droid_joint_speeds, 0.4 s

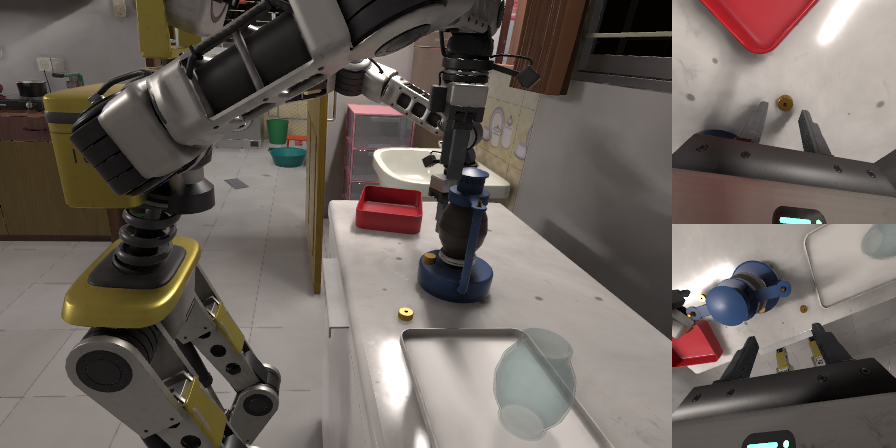R joints 123 19 -107 82 -59 89 69, 459 -64 251, -1 0 -100, -17 -99 0, 76. L joints 103 19 -128 64 -63 67 145, 563 167 45, 1 0 -100, 94 35 0, 44. Torso joints 400. Base. Camera 239 -681 412, 7 92 -40, 100 -6 5

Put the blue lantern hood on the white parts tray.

[-0.19, -0.68, 0.04, -1.18, -0.01, 0.25, -0.43, 0.31, 0.00, 0.00, 0.00, 0.00, 0.00, 0.00, 0.00, 0.60, 0.000, 0.000, 0.000, 0.000]
